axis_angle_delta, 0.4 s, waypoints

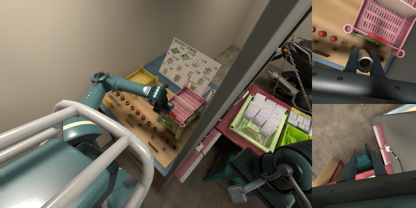R 359 -162 471, 0 0 -100, 0 100 0, 32. L 443 228 255, 33 11 -94, 35 -94 1, 23. Base. Camera 140 -69 897, 37 44 -82, 81 -59 5

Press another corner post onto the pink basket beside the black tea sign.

right position: 0.0 0.0 0.0; rotation: 0.95 0.30 0.08 0.1
left position: 2.2 -9.0 2.1; rotation: -0.03 0.02 -1.00 10.3; gripper: 0.0
base: 0.0 0.0 0.0
